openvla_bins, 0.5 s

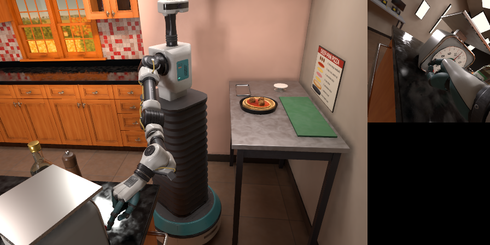R -190 306 809, -21 97 14, -62 -2 -78, 0, tips 32 78 95, 29 109 122, 5 40 64, -10 37 59, -22 38 55. Base. Camera 740, -5 -89 -46

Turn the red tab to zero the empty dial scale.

127 126 129 128 128 128 0 128 128 128 128 128 128 128 128 128 128 128 128 128 128 128 128 128 128
